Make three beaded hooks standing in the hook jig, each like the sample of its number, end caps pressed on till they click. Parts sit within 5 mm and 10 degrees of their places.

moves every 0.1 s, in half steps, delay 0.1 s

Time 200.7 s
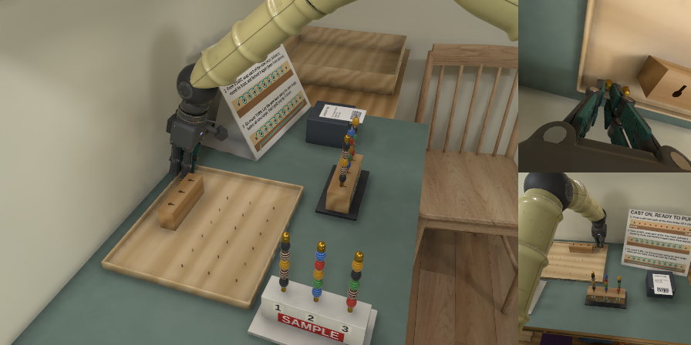C535 R455654474476597508468500405011e554526425

R529436493500490500500
R561434490500482500500
R591436486500466500500
R613440481500450498500
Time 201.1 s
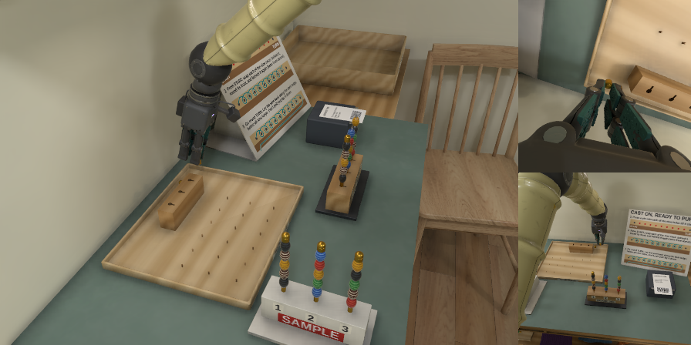C535 R464641473474596506478501402011e561513426

R622444477498440498500
R624448476497434497500
R624450476499430496500
R624450476499428496500
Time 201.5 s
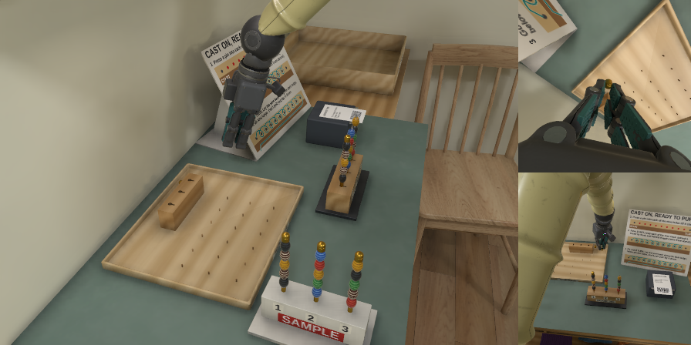C535 R490629468474596495524501403011e586493440

R626450476497426497500
R626448478497426497500
R624450478498430498500
R622450479500434498500e624480542
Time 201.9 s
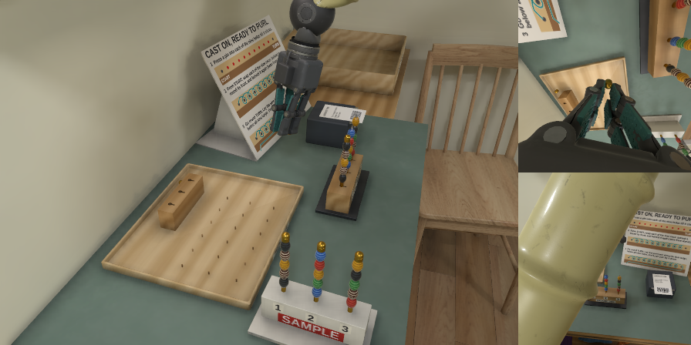C535 R518617463481597482571501430011e615484456

R614452478499442496500e613482528
R602458479499452496500e599488521
R583472486499466496500
R563486490500480498500
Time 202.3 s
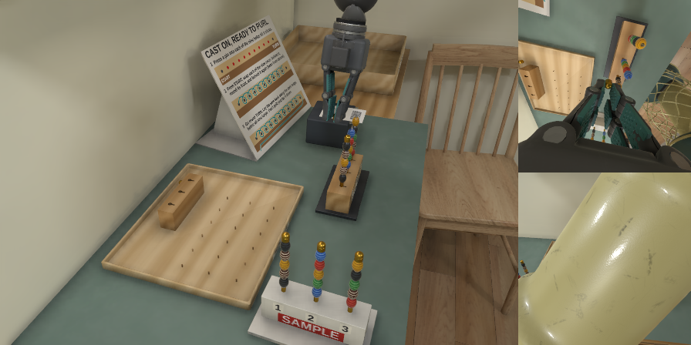C535 R541608459489597476593501463011e641480463

R538502494500490498500
R516512496
R504512499
R500506500
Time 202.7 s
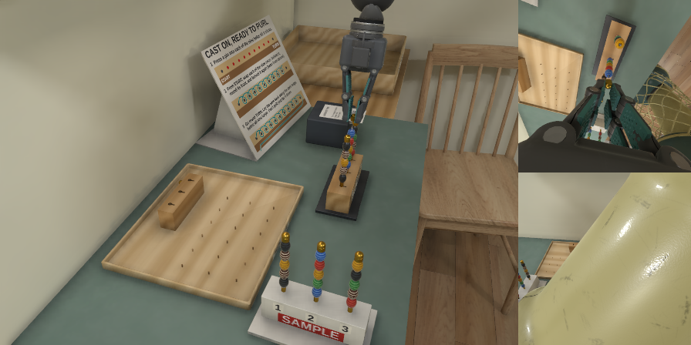C535 R548608458492597476595500469011e649480464

hold
hold
hold
R498502500
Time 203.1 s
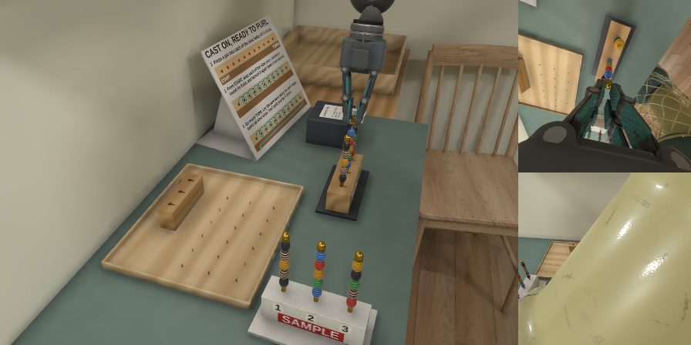C535 R549609458492597476595500469011e649480465

R498504502
R500506502
R500506500
R500506498
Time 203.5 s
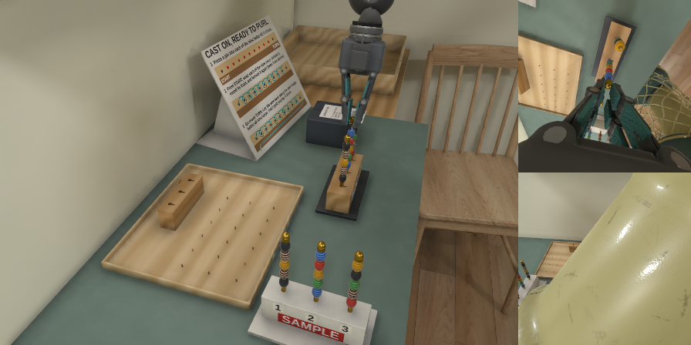C535 R548610458492597476595500469011e648480465

R500508498
R500508500
R500508500
R500500498
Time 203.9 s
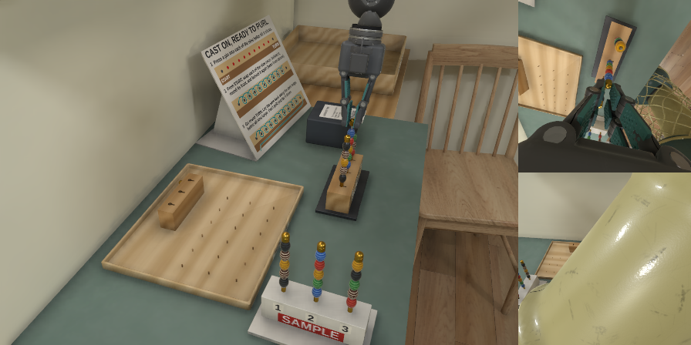C535 R548611458492597476595500469011e647481465

hold
hold
hold
hold
hold
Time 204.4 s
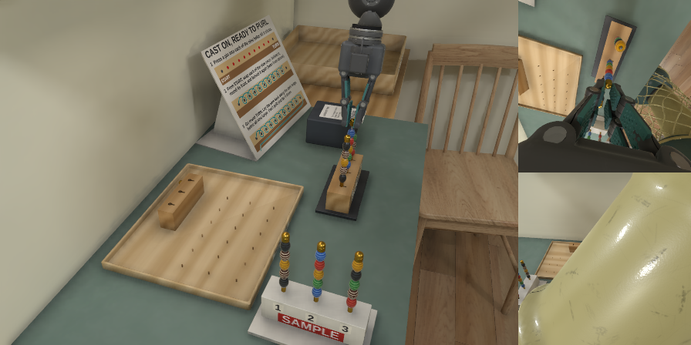C535 R548611458492597476595500469011e647481465

R500494500
R500488500
hold
hold
hold
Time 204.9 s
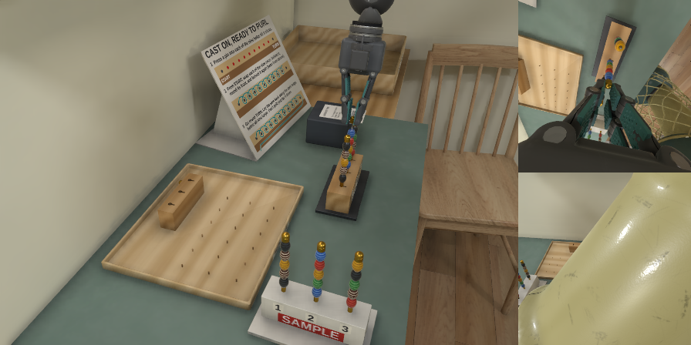C535 R548609458492597476595500469011e648480465

hold
hold
hold
R500502498
R500504498
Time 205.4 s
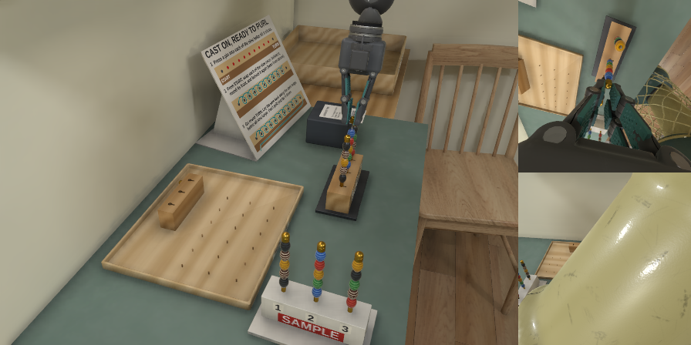C535 R548610458492597476595500469011e648480465

R500508500
R500510500
R500510500
R500500498
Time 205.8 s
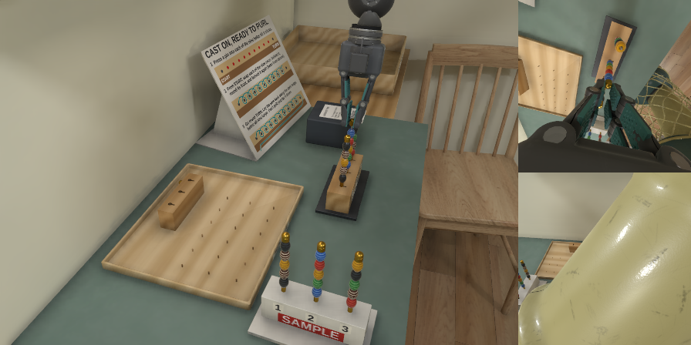C535 R548611458492597476595500469011e647481465

hold
hold
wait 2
R500500500
hold
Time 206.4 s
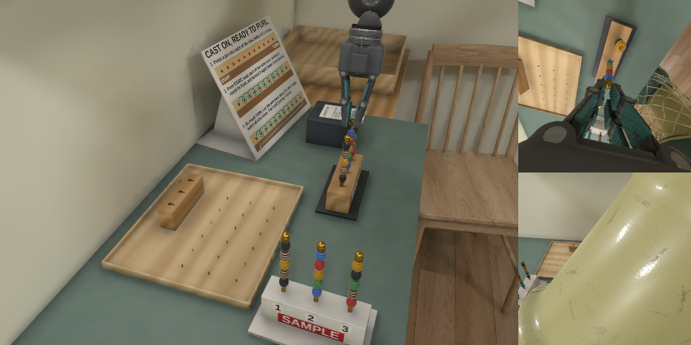C535 R548611458492597476595500469011e647481465

R500494500
R500490498
R500490498
hold
hold
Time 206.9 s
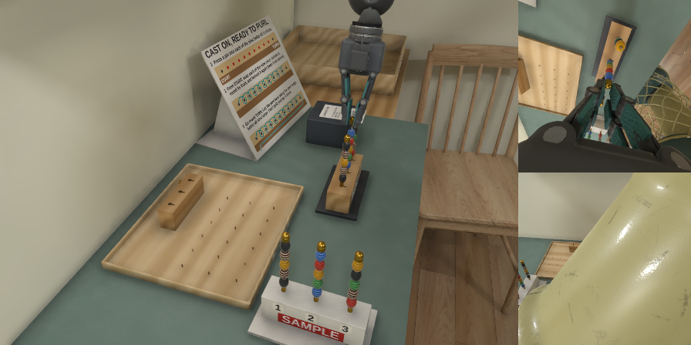C535 R548610458492597476595500469011e648480465

hold
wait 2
R500502498
R500504498
R500506500
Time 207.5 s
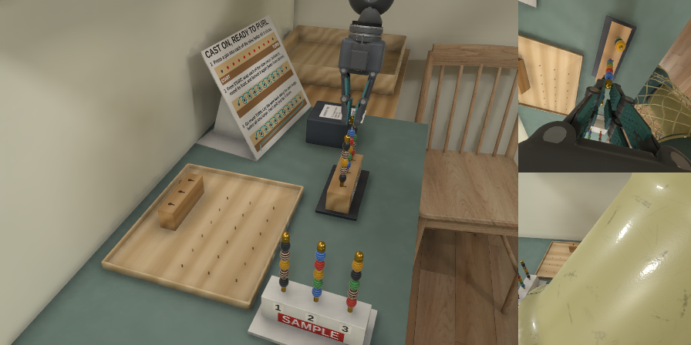C535 R548610458492597476595500469011e648480465

R500508500
R500510500
R500508498
R500500498
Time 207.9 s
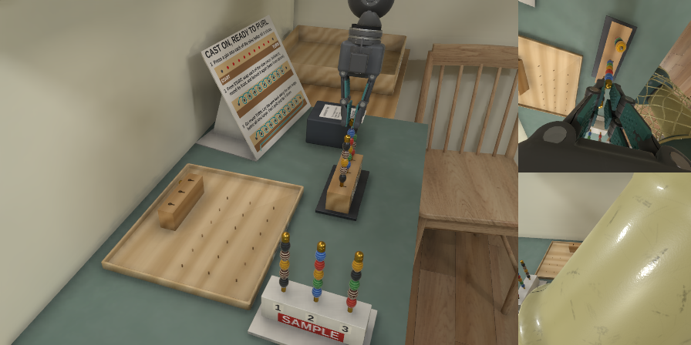C535 R548611458492597476595500469011e647481465

hold
R500500500
hold
hold
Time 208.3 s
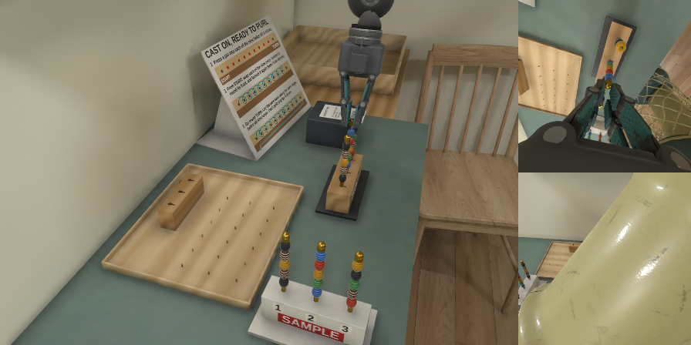C535 R548611458492597476595500469011e647481465

hold
R500494500
R500488500
hold
hold
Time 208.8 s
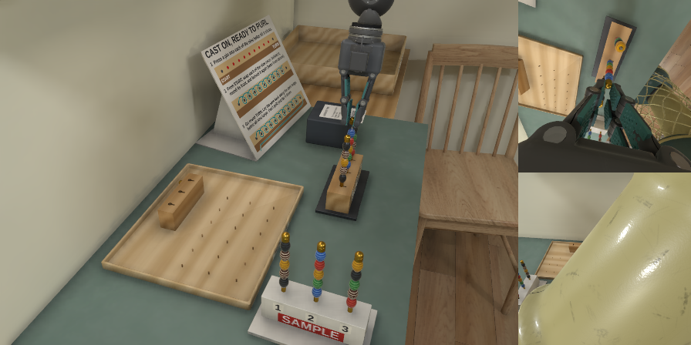C535 R548610458492597476595500469011e648480465

R500500498
hold
hold
hold
hold
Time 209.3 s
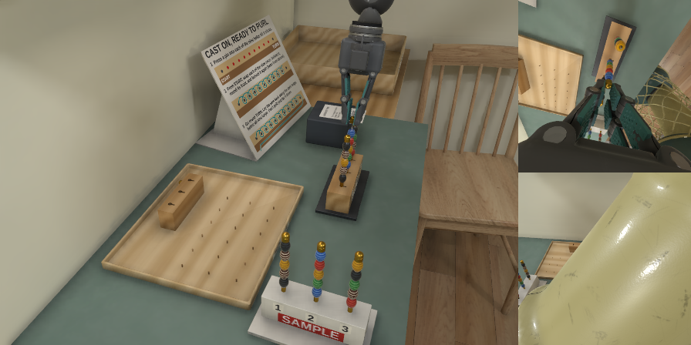C535 R548610458492597476595500469011e648480465

R502502500
R502504502
R500508500
R500510500
R500510498
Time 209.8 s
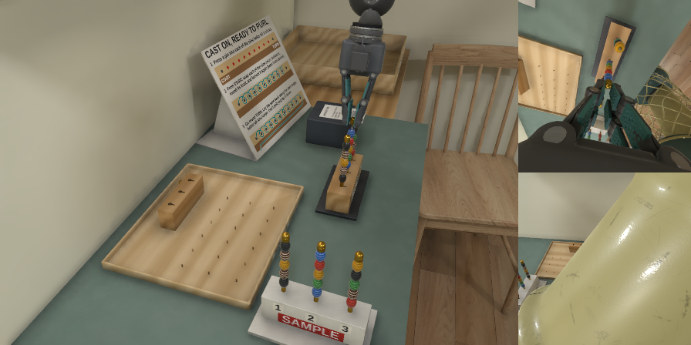C535 R548611458492597476595500469011e648481465

R500500498
hold
hold
hold
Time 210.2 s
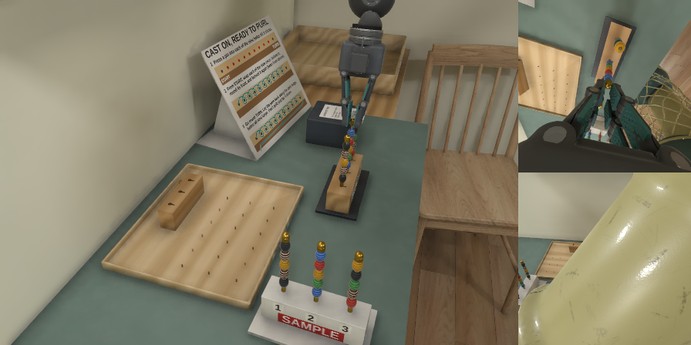C535 R548611458492597476595500469011e648481465

hold
hold
R500494500
R500488500
hold
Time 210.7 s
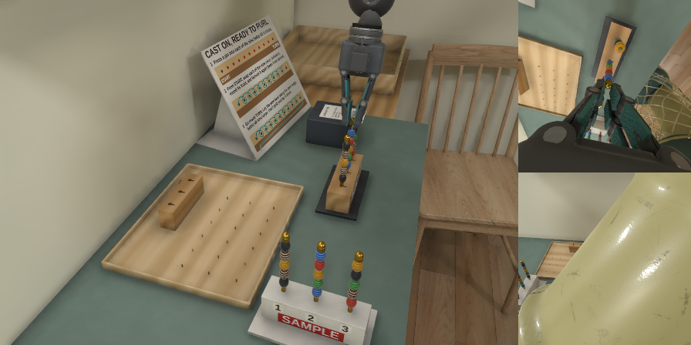C535 R548610459492597476595500469011e648481465

hold
hold
hold
hold
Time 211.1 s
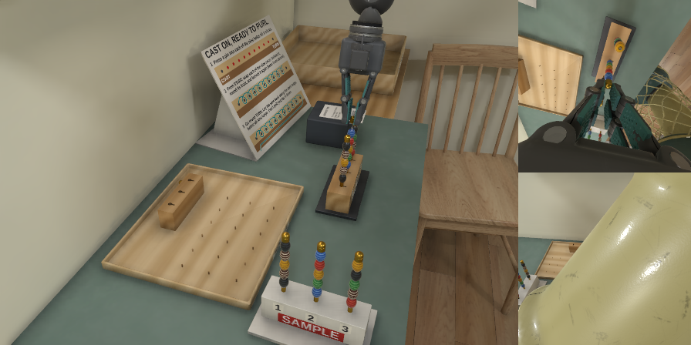C535 R548610458492597476595500469011e648480465

R499500496
R499502494
R499504496
R500506498
R500508498
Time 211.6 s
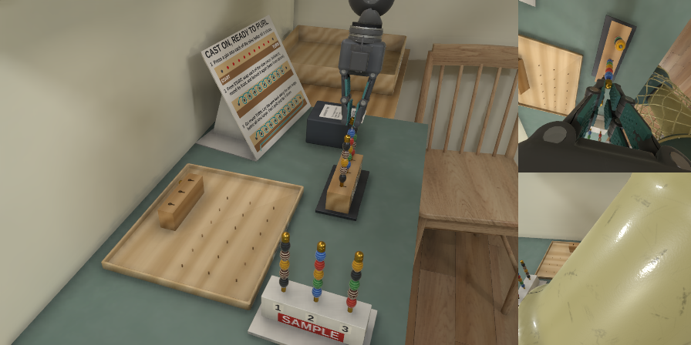C535 R548610458492597476595500469011e648480465

R500510498
R500508500
hold
hold
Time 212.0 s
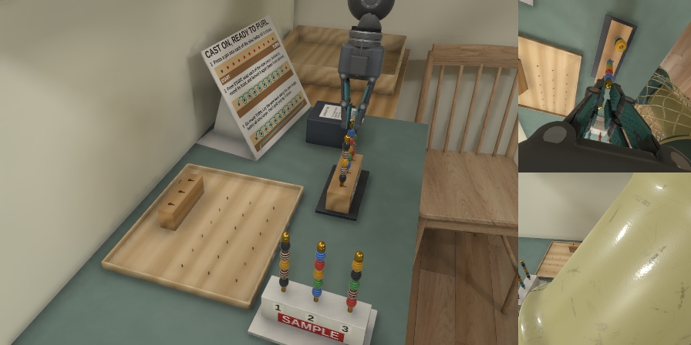C535 R548612458492597476595500469011e647481466

hold
R500500498500500500510
R500500498500500500507
hold
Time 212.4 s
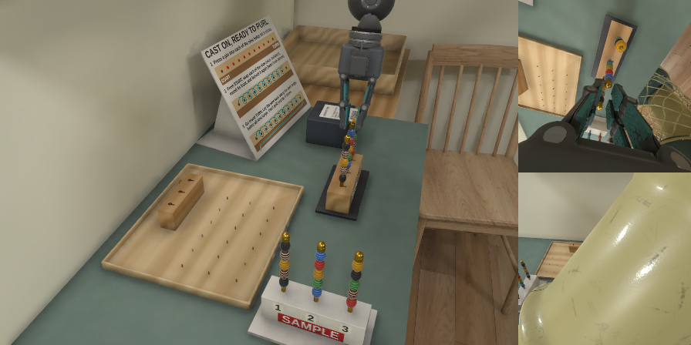C535 R548612458492597476595500469022e647481466

hold
R500496500507500496500
R500492500521500493500
R500488498531500491500
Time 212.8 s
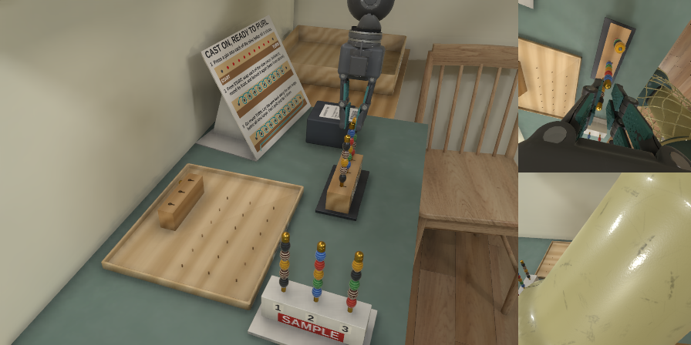C535 R548612458493598480595500469018e645480464

R499486494532500489500
R499490496524500490500
R500496500513500495500
hold
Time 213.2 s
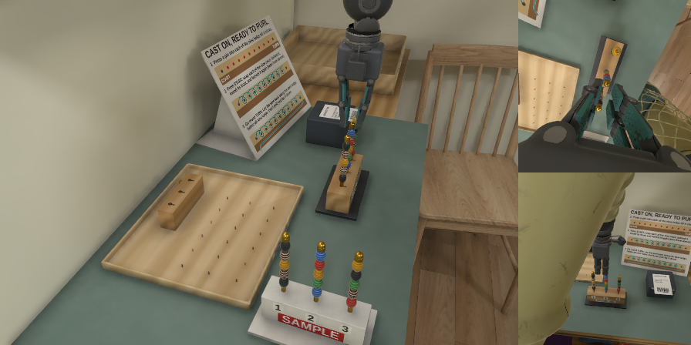C535 R548610457500600499595500469018e634468445

hold
hold
hold
hold
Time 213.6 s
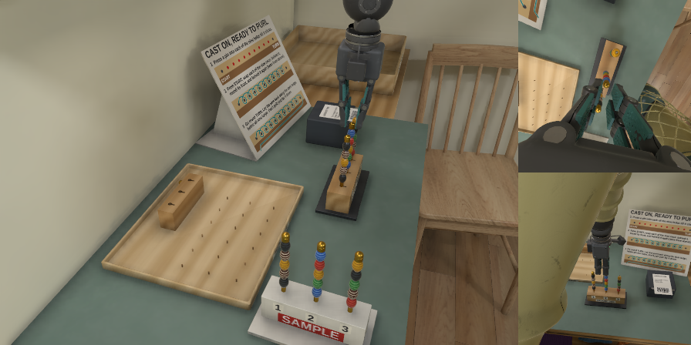C535 R548610458500600500595500469018e633468443

R498500498
R498500498
hold
hold
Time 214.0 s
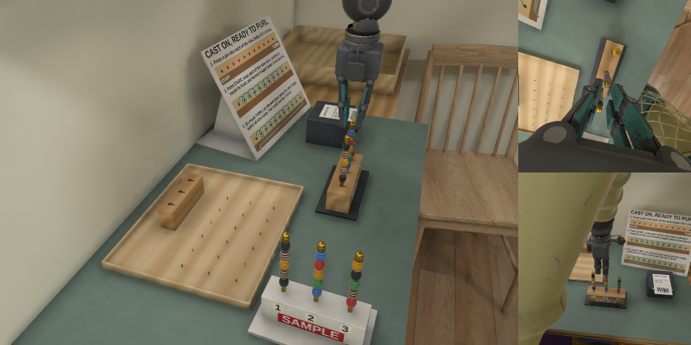C535 R548610458500600500595500469018e632468443

R500500500500500500482
hold
hold
hold
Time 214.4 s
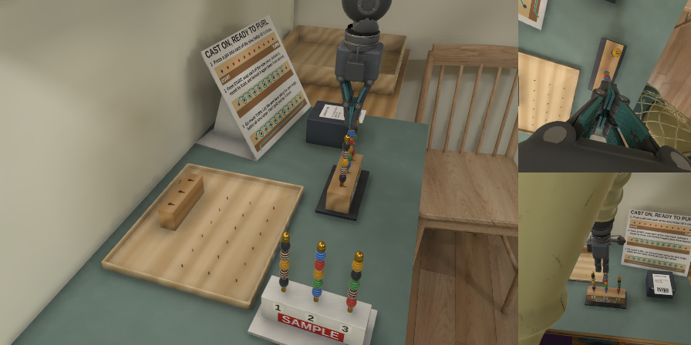C535 R548610458500600500595500469000e632468443

hold
R500502498
R498504498
R498506498
R500510500
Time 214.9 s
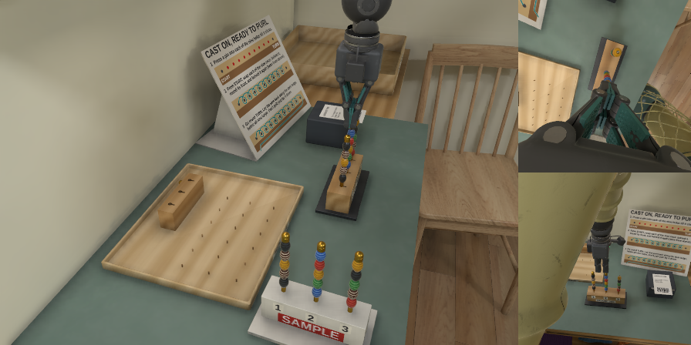C535 R548611458500600500595500469000e632468443

R502512500
R500510498
R500510498
R502516500
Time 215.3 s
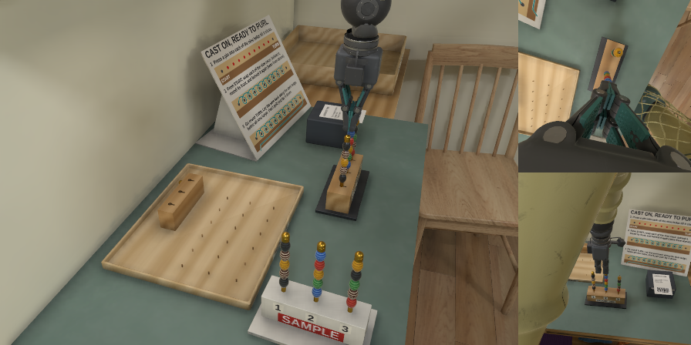C535 R548612458500600500595500469000e630468443

R502520500
R498500500500500500500
R500500500
R500502500498500500500
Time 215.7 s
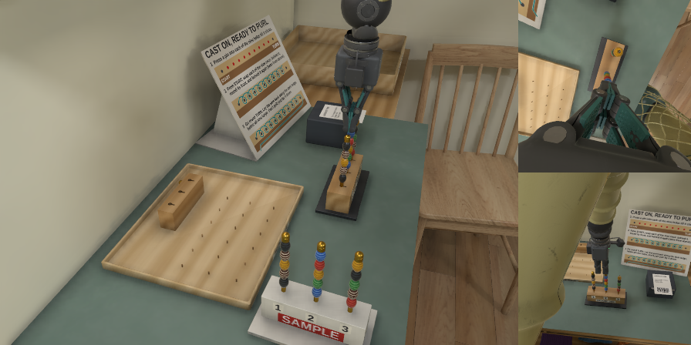C535 R548612457500600501595500469000e630468443

hold
hold
hold
R500482500
